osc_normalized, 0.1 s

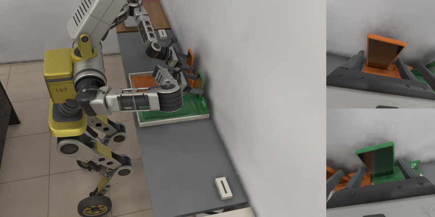R 532 -64 951, 89 0 -46, 0 -100 0, 92. L 536 107 952, 89 0 -46, 0 -100 0, 91. Base. Camera 106 -987 1845, 19 65 -73, 97 -22 6

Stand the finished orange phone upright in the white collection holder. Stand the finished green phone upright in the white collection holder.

[-0.019, -0.002, 0.007, -0.002, 0.006, 0.000, -0.68, -0.019, 0.001, 0.010, 0.005, 0.008, 0.001, -0.66, 0.000, 0.000, 0.000]
